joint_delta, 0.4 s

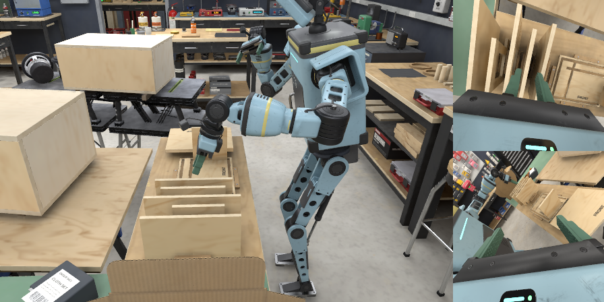R joints 33 31 31 139 111 -102 -162, 293 -243 1215, 28 88 -38, 78 -44 -45, 110. L joints 75 77 -59 92 -101 76 16, 491 529 1052, 35 0 -94, 3 -100 1, 30. Torso joints 504. Base. Camera 399 1465 1606, 0 -88 -47, -100 0 0

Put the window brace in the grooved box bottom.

L479503513343540459334500 B500500500
